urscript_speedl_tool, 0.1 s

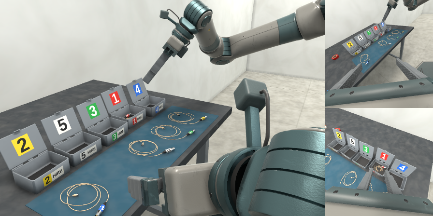R -49 264 889, -62 79 2, 12 7 99, 43. L 21 264 340, -30 55 78, 95 9 31, 128. Camera 433, 0 39 92, 100 1 0

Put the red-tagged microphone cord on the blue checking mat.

speedl(in_tool([-0.009, -0.073, 0.074, -0.46, -0.19, 0.47]), a=5) # right
rq_move(188) # right
speedl(in_tool([0.000, 0.000, 0.000, 0.00, 0.00, 0.00]), a=5) # left
rq_move(0) # left
